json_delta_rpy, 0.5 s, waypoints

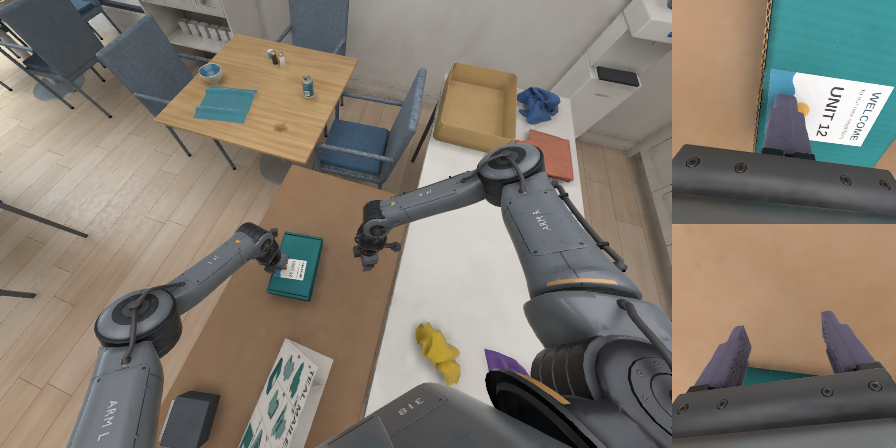R 380 -218 132, 0 0 -100, -96 27 0, 75. L 499 80 85, 0 0 -100, -59 -81 0, 0. Base. Camera 215 -25 938, 38 -18 -91, -42 -91 0

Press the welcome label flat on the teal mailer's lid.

{"right": {"position": {"x": -0.2, "y": -0.2, "z": 0.3}}, "left": {"position": {"x": -4.1, "y": 25.4, "z": 24.9}, "rotation": {"roll": 0.1, "pitch": -0.2, "yaw": 0.0}, "grip": 0.43}, "base": {"forward": 0.0, "left": -0.1, "turn_left": 0.0}}
